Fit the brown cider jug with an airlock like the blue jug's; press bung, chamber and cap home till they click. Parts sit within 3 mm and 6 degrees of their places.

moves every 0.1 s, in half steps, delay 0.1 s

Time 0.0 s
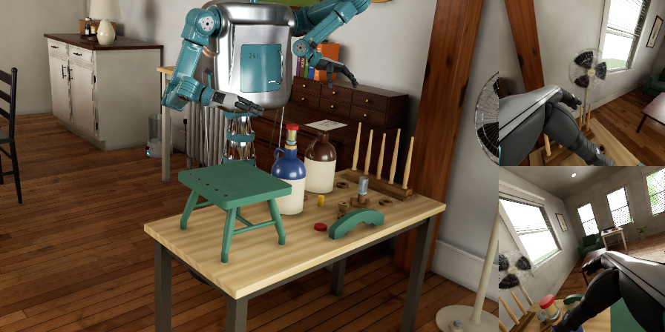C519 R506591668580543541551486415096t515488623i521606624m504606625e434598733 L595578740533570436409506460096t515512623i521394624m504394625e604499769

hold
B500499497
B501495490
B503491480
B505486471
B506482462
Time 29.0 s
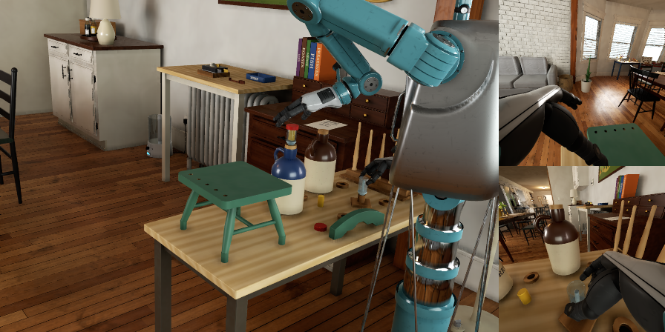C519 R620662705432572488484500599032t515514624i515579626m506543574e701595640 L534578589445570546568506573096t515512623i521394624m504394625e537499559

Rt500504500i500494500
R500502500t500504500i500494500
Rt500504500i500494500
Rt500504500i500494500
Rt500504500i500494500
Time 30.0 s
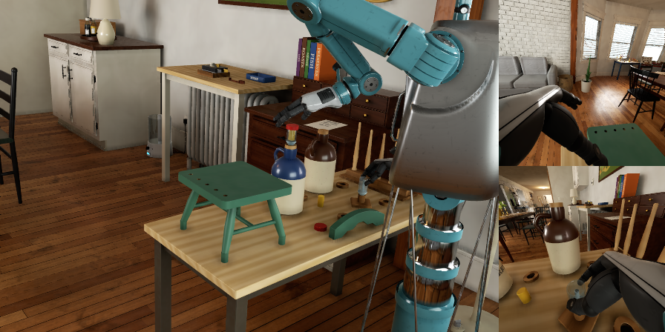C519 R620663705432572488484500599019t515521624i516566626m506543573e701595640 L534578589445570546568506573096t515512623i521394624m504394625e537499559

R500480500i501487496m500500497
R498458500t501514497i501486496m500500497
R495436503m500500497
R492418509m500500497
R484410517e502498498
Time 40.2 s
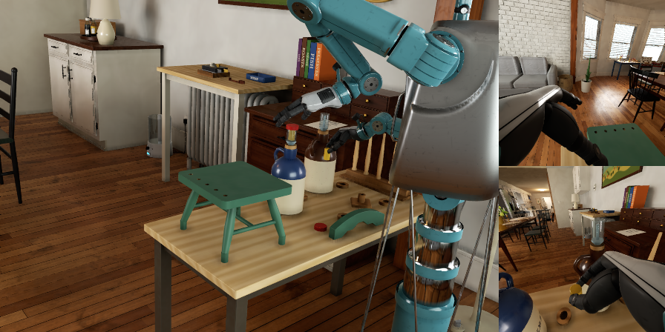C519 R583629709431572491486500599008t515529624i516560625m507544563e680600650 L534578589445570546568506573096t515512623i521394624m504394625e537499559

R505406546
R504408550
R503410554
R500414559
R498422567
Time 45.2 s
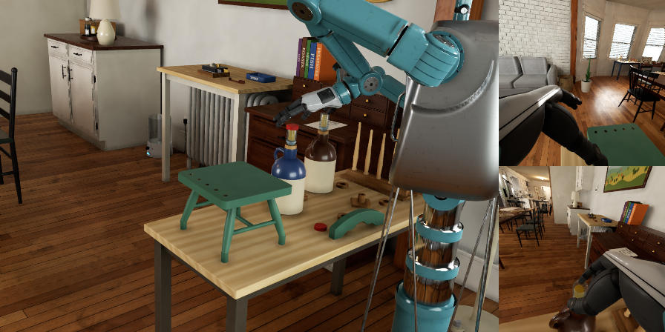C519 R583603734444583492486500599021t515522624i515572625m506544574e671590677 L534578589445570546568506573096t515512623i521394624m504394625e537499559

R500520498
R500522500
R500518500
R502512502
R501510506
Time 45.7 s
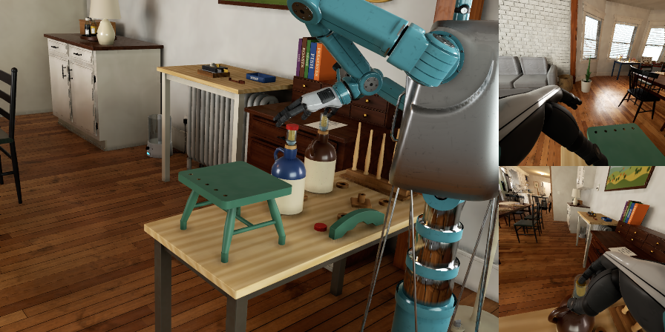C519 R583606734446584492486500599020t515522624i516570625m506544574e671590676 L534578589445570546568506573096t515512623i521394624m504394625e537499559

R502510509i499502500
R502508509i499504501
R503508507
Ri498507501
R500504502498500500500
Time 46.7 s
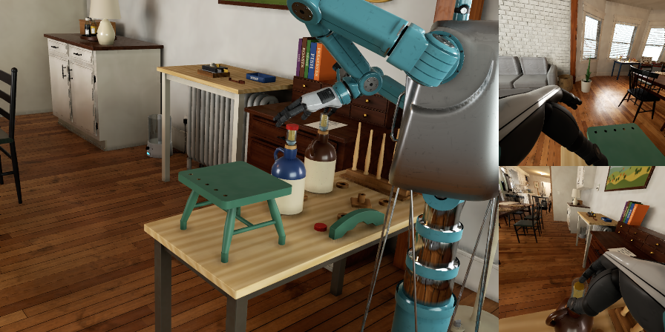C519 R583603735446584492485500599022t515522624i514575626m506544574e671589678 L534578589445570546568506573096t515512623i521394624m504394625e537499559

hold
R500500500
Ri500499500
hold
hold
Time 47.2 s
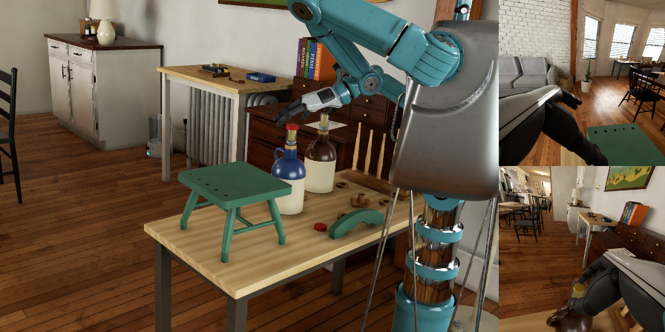C519 R583603735446584492485500599021t515522624i515572625m506544574e671589678 L534578589445570546568506573096t515512623i521394624m504394625e537499559

hold
R500498498t500499500i500501500
R506492493500498500500t500493500i500506500
R514490482500494500500t500488500i500512500
R519504457500488502500t500484500i500516500
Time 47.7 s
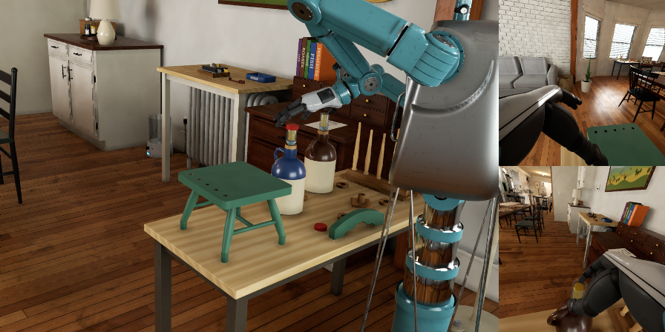C519 R584602733446584491484500599030t515516624i515578625m506544574e673589678 L534578589445570546568506573096t515512623i521394624m504394625e537499559

R520524433497482504500
R517544418497478504500
R512556413497476504500e556512458
R506562413495472505500
R501566416495468505500
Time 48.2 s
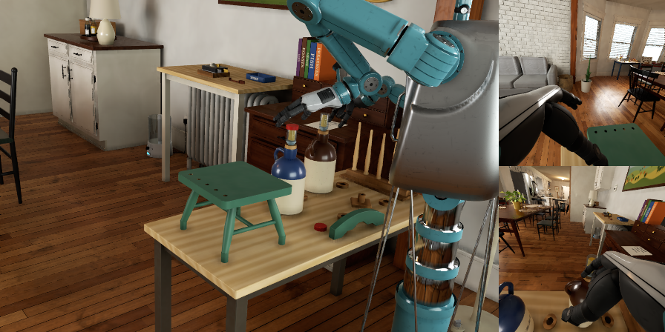C519 R588613712447582478464502593047t515504624i515589625m506544574e686593668 L534578589445570546568506573096t515512623i521394624m504394625e537499559

R496568420495466505500
R494570421494464507500
R490570422494462507500
R489572424497462505500
R485574425497464505500
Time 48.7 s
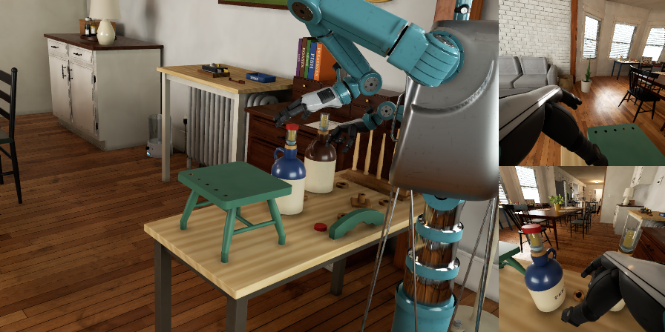C519 R586632689454578458435502576047t515504624i515589625m506544574e692592665 L534578589445570546568506573096t515512623i521394624m504394625e537499559

R483574425495466505500
R481574427495468505500
R479576426495470505500
R476578428497472505500
R476578430497476504500
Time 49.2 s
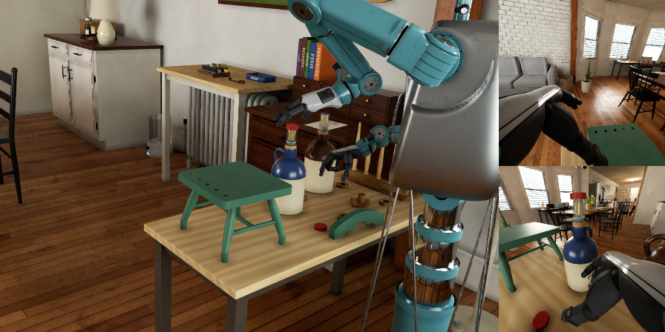C519 R581653669464574442415501553047t515504624i515589625m506544574e684593667 L534578589445570546568506573096t515512623i521394624m504394625e537499559

R475578432497480504500
R475576434499484504500
R476576440
R476572448
R481560461
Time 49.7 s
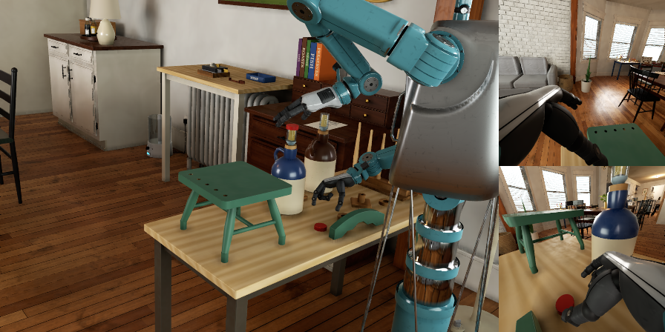C519 R574673652469572438410500544047t515504624i515589625m506544574e668600656 L534578589445570546568506573096t515512623i521394624m504394625e537499559

R489548473
R495526487
R498508498500498498500
hold
hold
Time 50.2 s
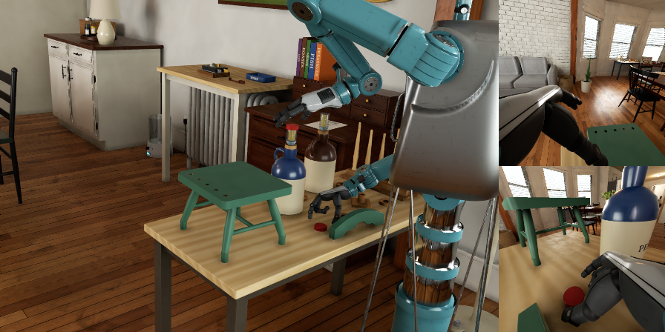C519 R573679648471572438410500543047t515504624i515589625m506544574e662601652 L534578589445570546568506573096t515512623i521394624m504394625e537499559

R499510496t500502500i500497500
R497518493t500505500i500495500
R495520493i500495500
R495520493t500504500i500495500
R497516493t500504500i500495500
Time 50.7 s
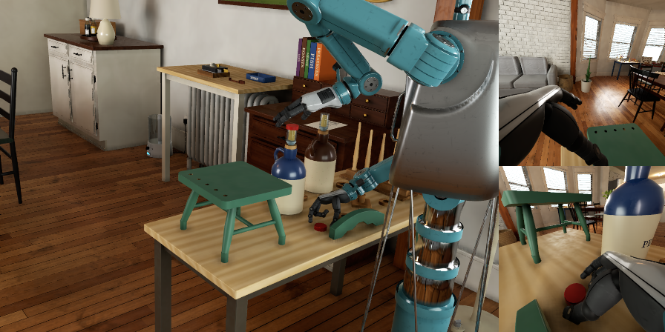C519 R572684647471572438410500543040t515509624i515584625m506544574e657601649 L534578589445570546568506573096t515512623i521394624m504394625e537499559

R499510494t500504500i500495500
R500506498t500504500i500495500
Rt500503500i500495500
Rt500504500i500495500
Ri500495500
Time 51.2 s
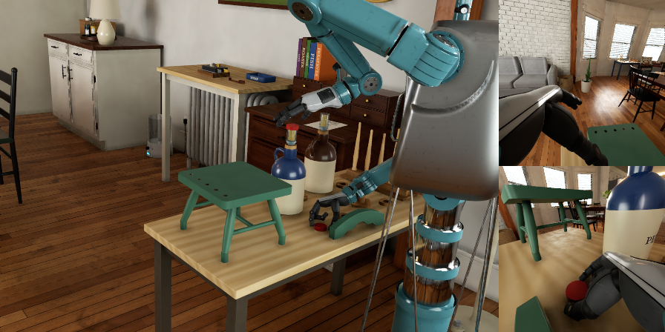C519 R572685646471572438410500543032t516514624i515576625m506544574e655601649 L534578589445570546568506573096t515512623i521394624m504394625e537499559

Rt500504500i500495500
Rt499504500i499495500
Rt499505500i499495500
Rt500501500i500499500
R502500500t500505499i501494499m500500499
R503486505t500510498i501489497m500500497
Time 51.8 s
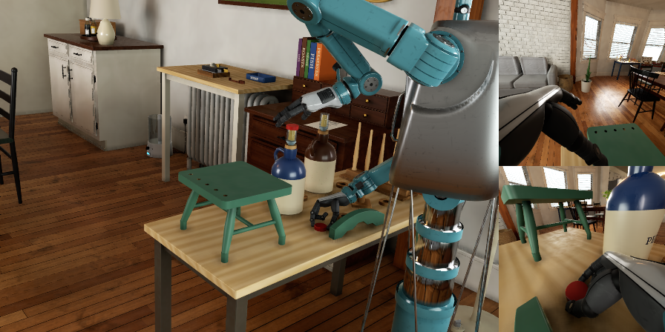C519 R572685646470572438410500543027t516517625i515573626m506544574e656601649 L534578589445570546568506573096t515512623i521394624m504394625e537499559

R506464511t500511498i501488497
R515442528t500506499i500494499m500500497
R522428543t501508499i501494499m500500497
R524420552t501510499i501492499m500500497
R523418558500502502500t501511498i501490498m500500497
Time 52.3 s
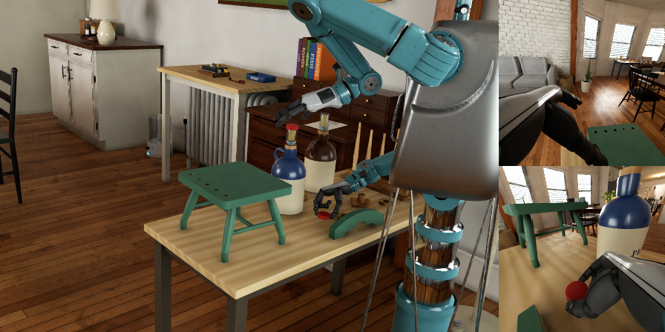C519 R576671653471573438410500543025t515517624i515571625m506544569e672599660 L534578589445570546568506573096t515512623i521394624m504394625e537499559

R522418560500510502500t501512498i501489497m500500497
R522418564498516500500t501512498i501488497m500500497
R521418566498520500500m500500497
R519420567498522502500m500500497
R516422569498524502500m500501498
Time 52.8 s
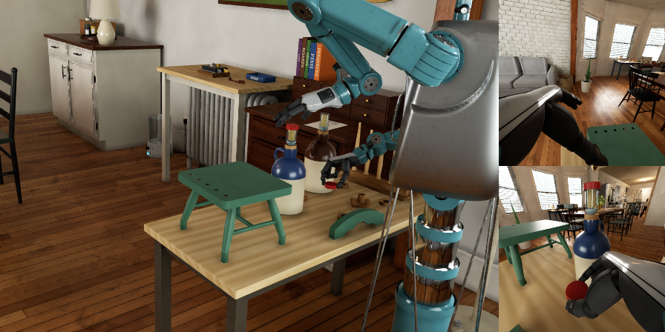C519 R581649671463573442416500554025t516518624i515571625m506544564e687591670 L534578589445570546568506573096t515512623i521394624m504394625e537499559

R514424570500526500500t500510499i501490499
R514426572500528500500t500506499i501495499
R514428572500530500500t500504500i501496500m500500501
R509430573498532500500i501495499
R507430575498532500500t500506499i501494499
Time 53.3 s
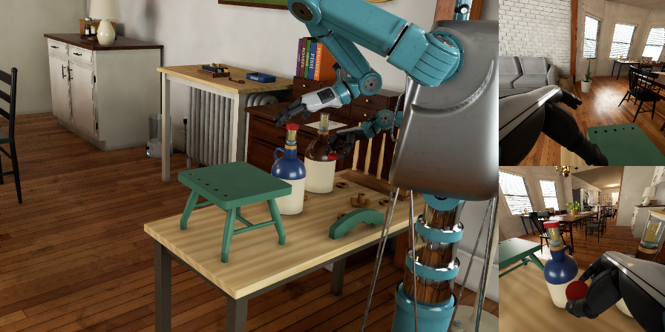C519 R585629690450573454432500573026t516517624i515572625m506545563e694587672 L534578589445570546568506573096t515512623i521394624m504394625e537499559

R507432577500532500500t500506499m500500501
R504434578500530500500t500505499i500496499
R499436582500528500500
R497438583502528500500
R496444587502526500500t500506499i501494499
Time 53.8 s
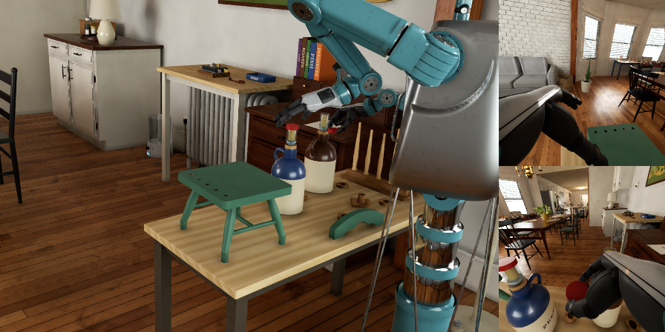C519 R585611713439573469455500589026t516517624i515572625m506545564e690587674 L534578589445570546568506573096t515512623i521394624m504394625e537499559

R494448589500522500500t500507499i501493499
R490458588500518500500t500508499i501492499m500500499
R489468583500516500500t500510499i501490498
R489486565500510500500t500511499i501489498
R491502545t501512498i502488497m500500499
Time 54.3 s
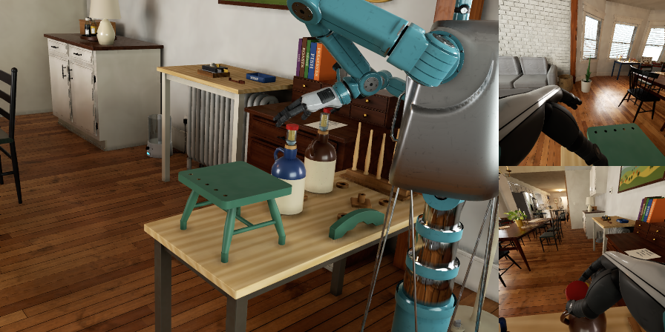C519 R583600736434572480472500596025t515518624i515571625m506545564e681583683 L534578589445570546568506573096t515512623i521394624m504394625e537499559

R495514525t500508499i501492499
R497518514t501505500i501496500
R499514506m500500501
hold
Rt500505499m500500502
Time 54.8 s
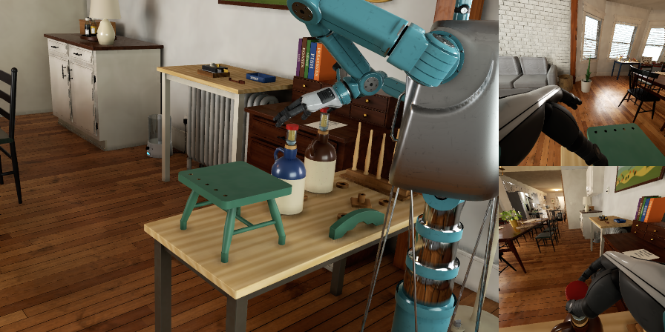C519 R582603741434572481472500596026t516518625i516572626m506545563e679583684 L534578589445570546568506573096t515512623i521394624m504394625e537499559

hold
hold
R500504500502500498500
R498508500503500496500
R498512500
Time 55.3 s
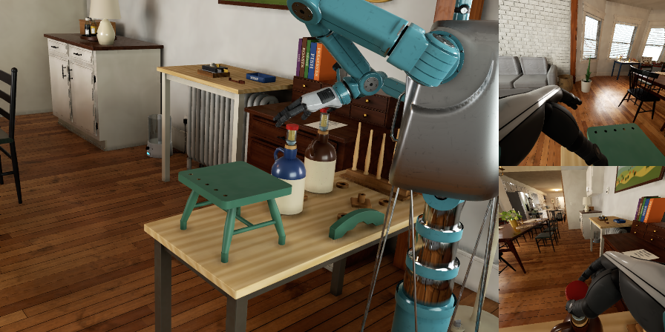C519 R582603741434573482472499596026t516518624i516572626m506545565e678583684 L534578589445570546568506573096t515512623i521394624m504394625e537499559

R500516500
R500518500
R500514498
R500508500
hold
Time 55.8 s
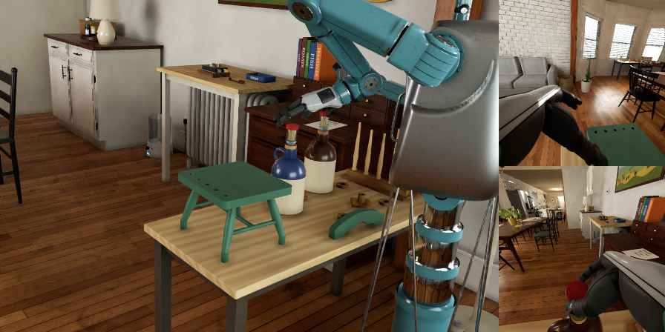C519 R582607741435574482472500596026t516518624i516572626m506545565e678584683 L534578589445570546568506573096t515512623i521394624m504394625e537499559

hold
R500502500t500503500i500496499
Rt500501500i500499500
R500500500t500499500i500501500
R500496498t500499500i500502500
R500484498t500498500i500502500
